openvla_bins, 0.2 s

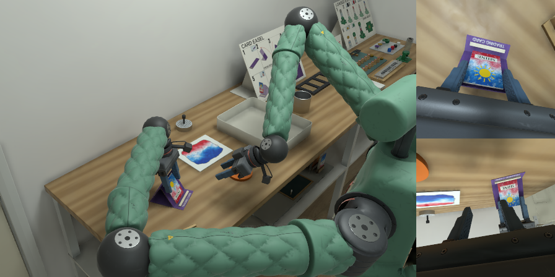R 48 110 1342, -74 37 56, -32 54 -78, 51. L -120 149 1346, 20 84 50, -32 54 -78, 64. Base. Camera 966, 1 -82 -58

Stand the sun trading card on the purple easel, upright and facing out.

128 128 128 128 128 128 117 128 128 128 128 128 128 194 128 128 128
